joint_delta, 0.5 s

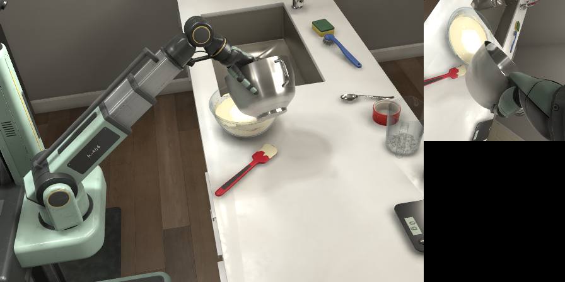R joints -15 124 87 89 -13 -84 -63, 646 77 293, 39 -63 -67, 58 73 -35, 0, tips 11 42 124, 21 54 124, 3 60 125, -13 66 120. Torso joints 543. Camera 452 -1147 1150, 4 77 -64, 99 -12 -9

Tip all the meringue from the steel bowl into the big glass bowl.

R515502500500534499505500t510531484i500493497m501495497r500491497
